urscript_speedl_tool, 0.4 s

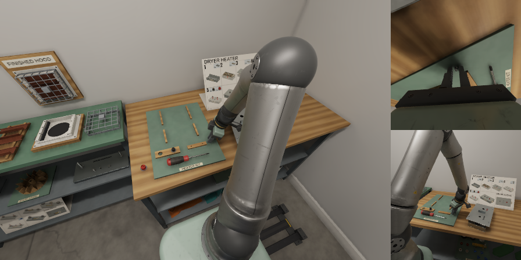R 76 616 495, -32 95 4, -13 0 -99, 15. Camera 641, 0 74 67, 100 0 0

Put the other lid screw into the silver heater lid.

speedl(in_tool([0.000, 0.000, 0.001, 0.00, 0.00, 0.00]), a=5)
rq_move(255)
